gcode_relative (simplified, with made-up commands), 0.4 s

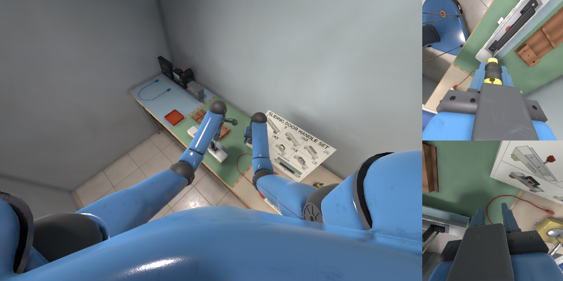R 541 -300 893, 0 0 -100, -33 -94 0, 40. L 537 -82 998, 0 0 -100, 95 -32 0, 33. Base. Camera 98 -7 1684, 51 -5 -86, -10 -100 0

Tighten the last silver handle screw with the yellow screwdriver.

T2 G91 G1 X2.4 Y1.1 Z0.5 A0.4 B0.1 C46.9 S22.7
